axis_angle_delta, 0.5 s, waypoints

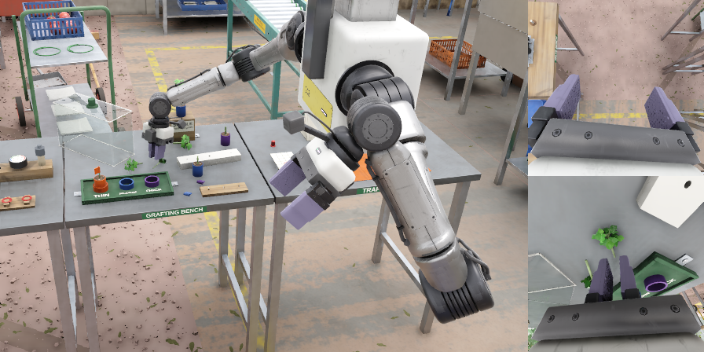R 427 -567 50, 12 12 -99, -69 73 1, 14. L 301 482 527, 70 -1 -71, -9 -99 -7, 94. Camera 548 1211 1020, -23 -83 -51, -97 24 5

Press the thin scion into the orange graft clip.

right position: 0.4 0.0 -2.6; rotation: 0.67 -0.75 0.00 12.5
left position: 0.0 0.0 0.0; rotation: 0.40 -0.01 -0.92 0.1
